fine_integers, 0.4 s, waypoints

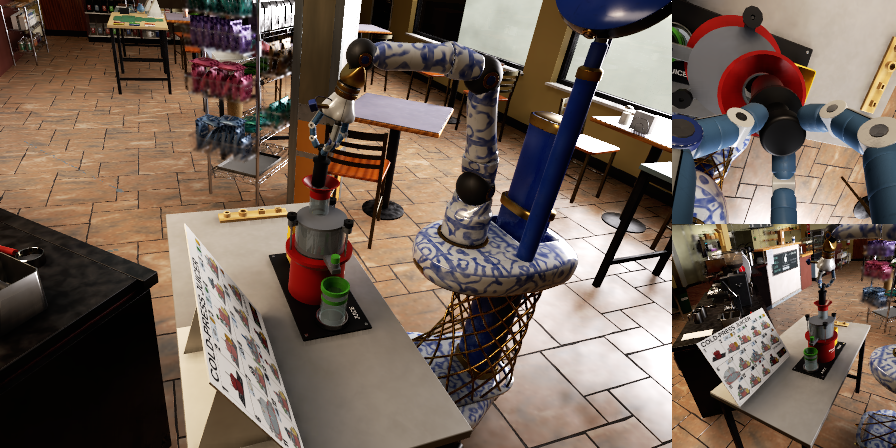R 524 -70 450, 24 -16 -96, -19 -97 12, 26, tips 0 -21 146, 16 10 146, -20 11 146. Base. Camera 924 1011 878, -34 -80 -50, -94 34 9
52409,-6965,45013,29604,-2619,3905,2560,0,-2081,14575,1644,956,14565,-1965,1109,14592,0,0,0

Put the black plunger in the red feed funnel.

52506,-7074,42987,30122,-2691,3009,1100,0,-90,13580,-647,-454,13163,548,-467,12990,-13,7,-1
